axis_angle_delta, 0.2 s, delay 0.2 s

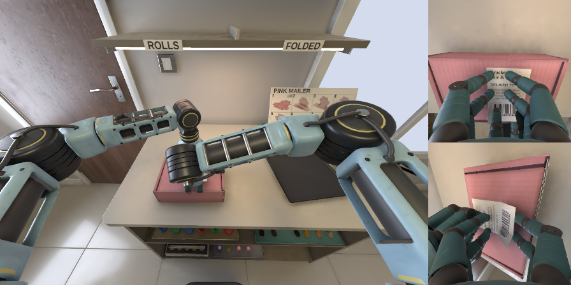R 438 64 108, 50 1 -86, -86 -1 -50, 40, tips 19 -26 131, 19 30 130, -19 27 131, -19 -25 131. L 500 79 95, 3 0 -100, 2 -100 0, 17, tips 18 17 131, 19 -17 131, -19 -17 131, -19 16 131. Base. Head 0 41. Camera 137 1 523, 75 0 -66, 0 -100 0

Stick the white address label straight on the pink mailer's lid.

right position: -0.4 0.0 0.2; rotation: -0.01 1.00 0.01 4.0; gripper: 3.7; thumb: 0.0 0.0 0.0; index: 0.0 -0.3 0.1; middle: 0.0 -0.1 0.0; ring: 0.0 -0.1 0.0
left position: 0.1 0.1 -0.7; rotation: 0.69 0.67 0.27 0.2; gripper: 1.9; thumb: 0.0 0.2 0.1; index: 0.0 0.0 0.1; middle: 0.0 0.0 0.0; ring: 0.0 0.4 0.1
base: 0.0 0.0 0.0
head: 0.1 0.1
